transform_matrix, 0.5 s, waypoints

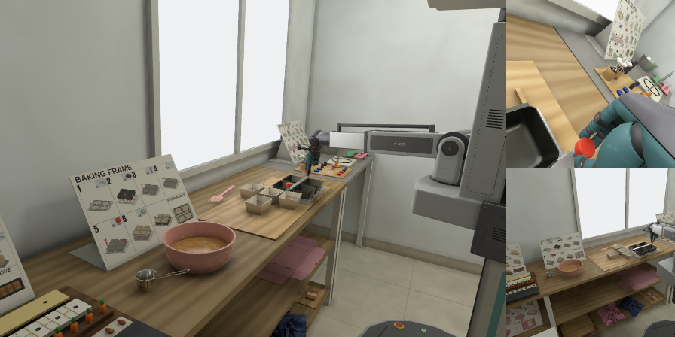R 774 -156 91, 1 1 -100, 63 -78 0, 17, tips 16 31 122, 25 63 123, 6 62 122, -8 29 67, -17 30 58. Base. Camera -222 1418 570, 64 -72 -25, -74 -67 4
matrix: 0.775 0.632 0.006 0.774 0.632 -0.775 0.006 -0.156 0.008 -0.001 -1.000 0.091; gripper: 0.017; thumb: 0.016 0.031 0.122; index: 0.025 0.063 0.123; middle: 0.006 0.062 0.122; ring: -0.008 0.029 0.067; little: -0.017 0.030 0.058
base: 0.000 0.000 0.000

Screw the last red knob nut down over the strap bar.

matrix: 0.775 0.632 0.007 0.775 0.632 -0.775 0.005 -0.174 0.008 0.000 -1.000 0.091; gripper: 0.002; thumb: 0.018 0.056 0.111; index: 0.022 0.048 0.119; middle: 0.006 0.053 0.118; ring: -0.008 0.029 0.064; little: -0.017 0.031 0.057
